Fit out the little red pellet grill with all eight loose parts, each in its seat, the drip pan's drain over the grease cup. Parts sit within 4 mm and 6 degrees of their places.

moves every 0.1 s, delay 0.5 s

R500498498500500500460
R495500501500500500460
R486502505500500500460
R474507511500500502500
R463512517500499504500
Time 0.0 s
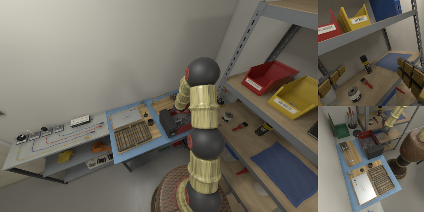C549 R599652367598508481479533408132e533551336

R456516521500498507460
R452520522500497510460
R451521522500497513460
R451523522500496516460
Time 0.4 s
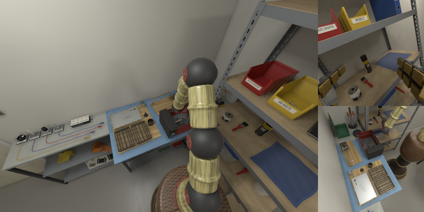C549 R595653369598509481479532408129e531552337

R451523523500496517460
R451524523499495518460
R451524524499495518460
R451524524499494518460
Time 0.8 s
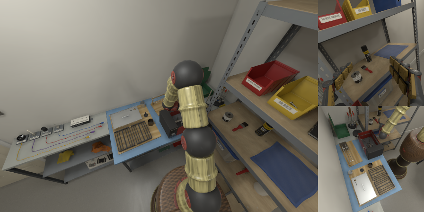C549 R578661378597519483478530407096e522556339

R452524524499494518466
R452524524499494518500
R452523524499494518500
R451524524499494517500
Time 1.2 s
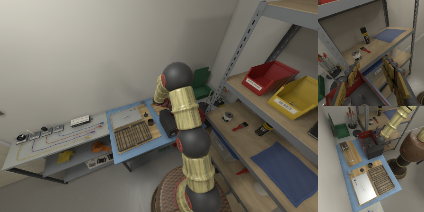C549 R557671388591540489478524405059e514557338

R451524524498494517500
R451524524498494518500
R452524524498494518500
R452524523499493518500
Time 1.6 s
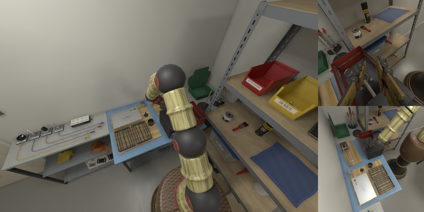C549 R535682399578562495481516403021e506559338

R452524523499493517500
R451523523498493517500
R451523524498493517500
R451523524498493518500
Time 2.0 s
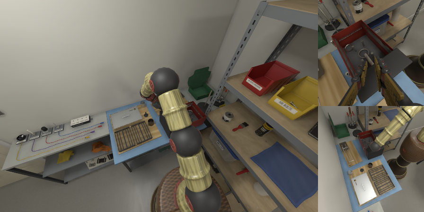C549 R517691408564576498485510402021e503563340

R452523524499493518500
R452523524499493517500
R451523523498492517500
R450522523498492517500
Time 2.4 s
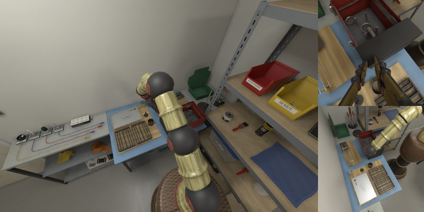C549 R497701418546589501492505400021e499570344

R451522524499493516500
R452522524499494514500
R455522522499496511500
R459520520500497508500
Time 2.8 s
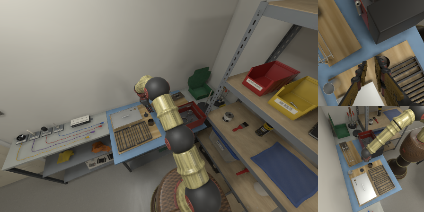C549 R476711428525597501501501400021e496580349

R468516516
R478511511501499503500
R488505506
hold
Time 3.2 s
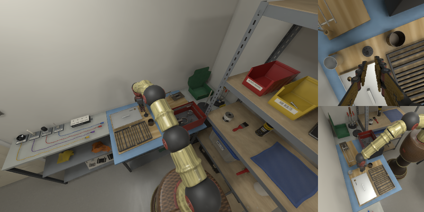C549 R456721437506600500510499401021e492595354

R501499498
hold
hold
hold
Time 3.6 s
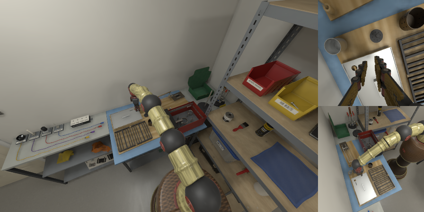C549 R443728444501600500512499401020e488616357

R502498499
R503496498
hold
hold
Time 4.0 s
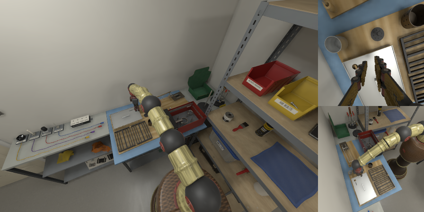C549 R443728444500600500512500401021e487616357

hold
hold
R502498498
B503497500
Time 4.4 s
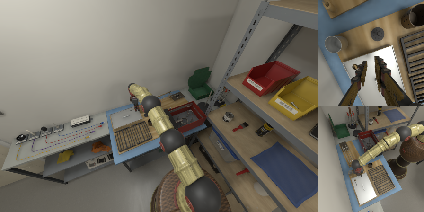C549 R443728444500600500512500401021e488616357

B509492500
B516486500
B521482500
B525478500
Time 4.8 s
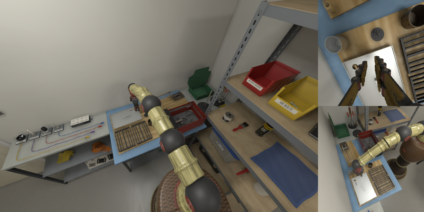C549 R443728444500600500512500401021e488616357

B527476500
B527476500
B524479500
B520483500
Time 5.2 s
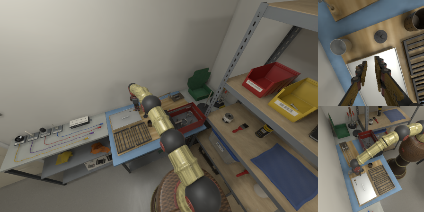C549 R444727445500600500512500401021e488616358

B514488500
B507494499
hold
hold
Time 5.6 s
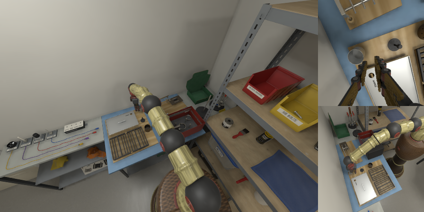C549 R443728444500600500512500401021e487616355

hold
hold
hold
R501507498
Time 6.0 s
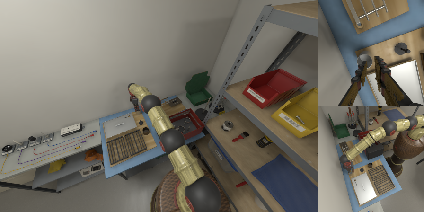C549 R443728443500600500512500401021e487615355

R500514496
R500520495
R501520498500500500479
R502517498
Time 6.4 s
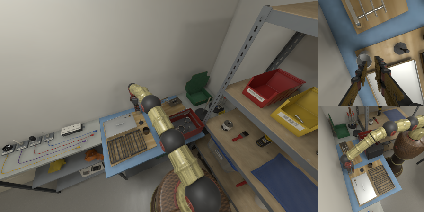C549 R443727444500600500512500401021e488615358

R503513498
R502505498
hold
hold
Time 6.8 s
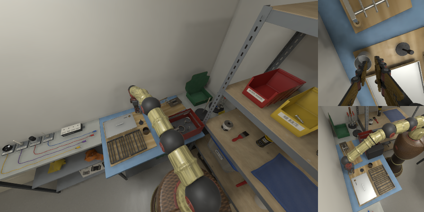C549 R442734443500600500512500401021e487620357

R502498498
hold
hold
R502489498
